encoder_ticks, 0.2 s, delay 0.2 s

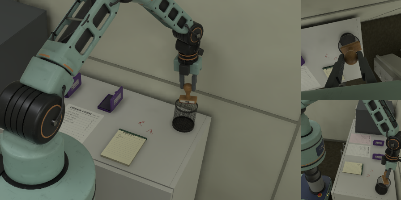R joints 4 55 -20 84 14 41 -26, 641 -217 161, 2 -14 -99, 0 -99 14, 30. Torso joints 252. Camera -724 -554 1191, 75 26 -62, 39 -92 9
2095,2669,1817,2999,2208,2516,1749,30,252

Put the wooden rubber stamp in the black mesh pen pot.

2095,2681,1822,3005,2211,2497,1750,0,252
